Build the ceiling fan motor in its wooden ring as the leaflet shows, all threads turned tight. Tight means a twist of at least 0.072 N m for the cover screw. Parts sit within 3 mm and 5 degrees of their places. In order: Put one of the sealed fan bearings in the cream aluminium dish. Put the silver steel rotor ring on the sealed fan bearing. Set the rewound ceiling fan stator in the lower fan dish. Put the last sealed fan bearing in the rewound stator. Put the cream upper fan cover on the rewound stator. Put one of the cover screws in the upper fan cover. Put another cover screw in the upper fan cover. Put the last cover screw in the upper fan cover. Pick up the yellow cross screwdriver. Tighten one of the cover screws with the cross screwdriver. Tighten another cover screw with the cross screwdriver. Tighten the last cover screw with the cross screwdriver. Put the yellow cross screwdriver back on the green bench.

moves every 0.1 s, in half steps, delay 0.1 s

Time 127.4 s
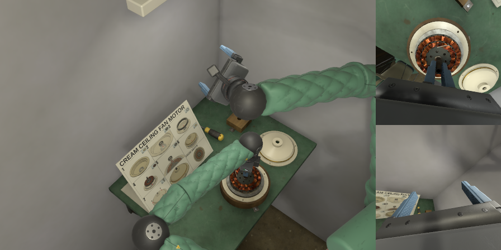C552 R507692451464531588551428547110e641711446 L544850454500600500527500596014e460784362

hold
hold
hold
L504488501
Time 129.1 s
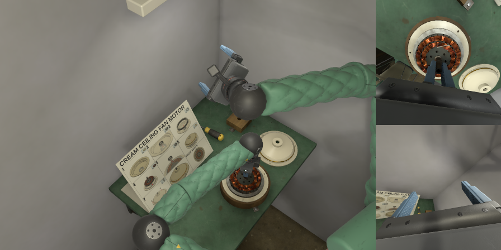C552 R507692451464531588551428547110e641711446 L544853455500600500527500596014e460785363

L502502500e499512506
L502502498e499512506
L502502498e499512506
L502502498e496512503
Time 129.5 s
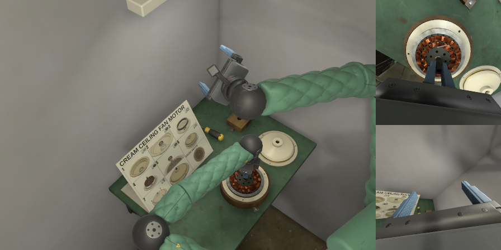C552 R507692451464531588551428547110e641711446 L544856455500600500527500596014e460786363

L502496498e499510504
Le501506504
hold
hold
L502500498500500500522
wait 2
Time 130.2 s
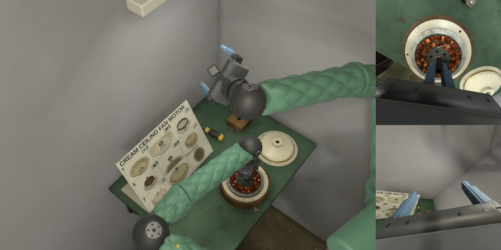C552 R507692451464531588551428547110e641711446 L544857455500600500527500596014e460787363

L502500500
L502496500
L502480500
L502462498e503486496
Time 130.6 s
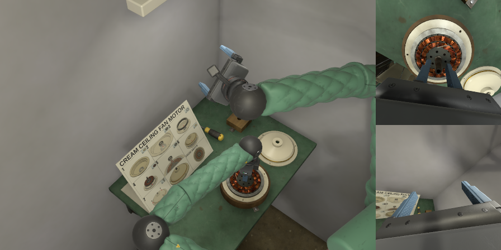C552 R507692452464531588551428547110e641711446 L544857455500600500527500596036e460787363

L500454498e503482492
L493456495500500500503
L467472482
L439492470
